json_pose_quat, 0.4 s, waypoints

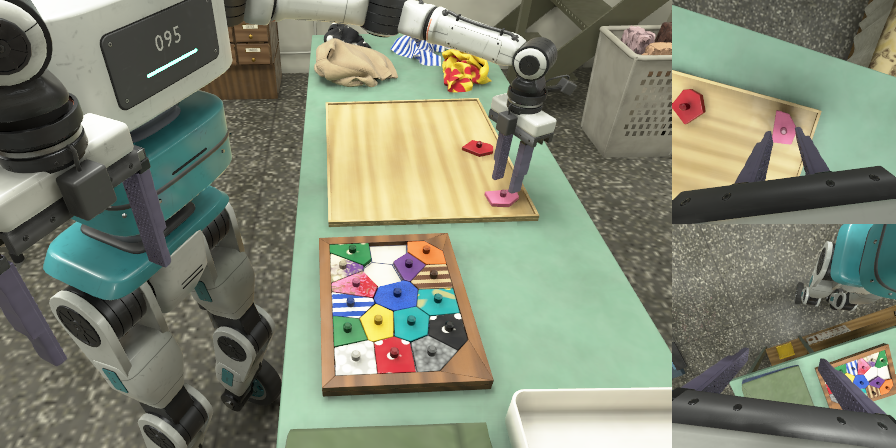R 300 -300 310, 0 0 -100, 0 100 0, 128. L 556 447 60, 0 0 -100, 79 -61 0, 42. Base. Camera 662 -503 687, -36 68 -64, 89 46 -2
{"right": {"position": [0.300, -0.300, 0.310], "rotation": [0.000, 0.000, -1.000, 0.000], "gripper": 0.128}, "left": {"position": [0.556, 0.447, 0.060], "rotation": [0.001, -0.897, -0.442, 0.001], "gripper": 0.042}, "base": [0.000, 0.000, 0.000]}

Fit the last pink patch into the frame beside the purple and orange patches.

{"left": {"position": [0.556, 0.447, 0.034], "rotation": [-0.001, -0.896, -0.445, 0.001], "gripper": 0.030}}
